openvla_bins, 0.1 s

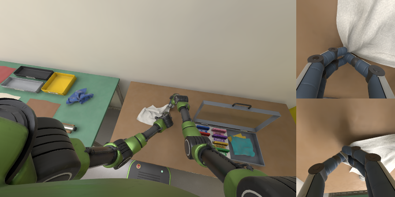R 187 59 1052, -26 46 85, -24 82 -52, 0, tips 0 -5 146, 12 2 146, -12 6 148. L 143 210 994, 7 55 83, 16 -83 54, 0, tips 0 5 144, 12 -5 146, -12 -3 147. Base. Camera 1824, 0 -53 -85

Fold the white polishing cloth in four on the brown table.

127 125 123 129 128 131 0 128 128 128 128 128 128 128 128 128 127 126 121 128 130 127 0 128 128 128 128 128 128 128 128 128 128 128 128
